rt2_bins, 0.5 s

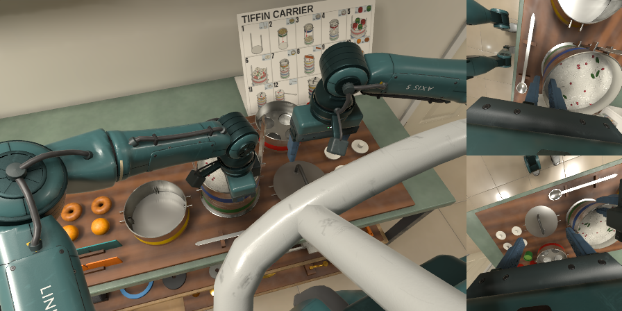R 403 -169 237, 0 0 -100, 17 98 0, 83. L 418 -7 140, 1 -1 -100, 100 -9 1, 18. Base. Camera 129 99 748, 52 -18 -83, -35 -94 -2

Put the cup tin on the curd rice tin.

0 172 102 87 129 128 11 171 124 188 160 128 127 126 171 128 128 128
